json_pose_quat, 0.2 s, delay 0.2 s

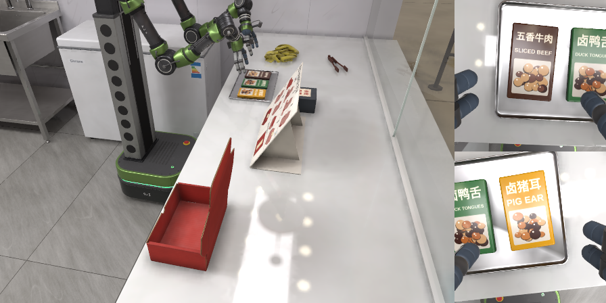R 596 -116 958, 31 -1 -95, -1 -100 0, 93, tips 0 -55 146, 12 55 147, -12 55 147. L 596 118 957, 31 0 -95, 0 -100 0, 92, tips 0 55 146, 12 -54 146, -12 -54 146. Base. Camera 921 -1734 1661, -20 78 -60, 97 24 -1
{"right": {"position": [0.596, -0.116, 0.958], "rotation": [0.003, 0.987, -0.003, 0.158], "gripper": 0.093, "thumb": [0.000, -0.055, 0.146], "index": [0.012, 0.055, 0.147], "middle": [-0.012, 0.055, 0.147]}, "left": {"position": [0.596, 0.118, 0.957], "rotation": [0.000, -0.988, 0.000, -0.157], "gripper": 0.092, "thumb": [0.000, 0.055, 0.146], "index": [0.012, -0.054, 0.146], "middle": [-0.012, -0.054, 0.146]}, "base": [0.000, 0.000, 0.000]}

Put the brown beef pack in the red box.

{"right": {"position": [0.596, -0.117, 0.958], "rotation": [0.001, 0.987, -0.004, 0.158], "thumb": [0.000, -0.056, 0.146]}, "left": {"position": [0.595, 0.117, 0.957], "rotation": [0.001, -0.988, 0.000, -0.157], "gripper": 0.093, "thumb": [0.000, 0.055, 0.145], "middle": [-0.012, -0.055, 0.146]}, "base": [0.000, 0.040, -0.001]}
